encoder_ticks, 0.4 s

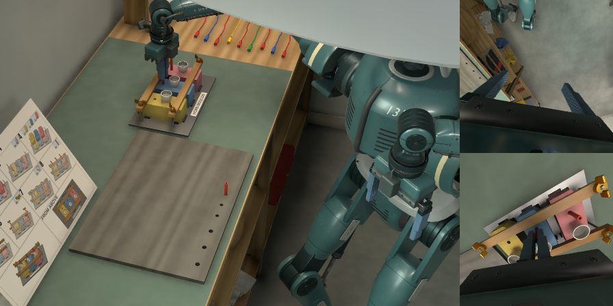R joints 63 99 -73 76 -84 82 42, 291 -673 96, 0 0 -100, -90 -43 0, 6. L joints -10 129 39 116 -44 93 -136, 323 263 345, 0 0 -100, 0 100 0, 110. Torso joints 400. Base. Camera 1153 849 1336, -44 -60 -66, -82 57 4
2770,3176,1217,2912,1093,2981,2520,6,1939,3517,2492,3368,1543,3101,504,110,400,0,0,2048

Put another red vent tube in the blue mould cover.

2767,3175,1212,2912,1095,2974,2520,4,1939,3517,2492,3368,1543,3101,504,110,400,0,0,2048
